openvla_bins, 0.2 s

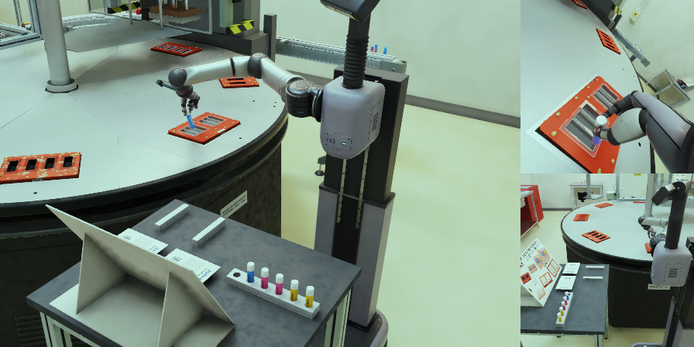R -282 -239 2085, -18 82 55, 54 -38 75, 6, tips 13 26 104, 13 52 106, 5 38 52, -9 36 47. Base. Camera 1791, 3 -88 -47

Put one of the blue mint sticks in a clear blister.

126 141 135 125 130 124 0 128 128 128 128 128 128 128 128 128 128 128 128 128 128 128
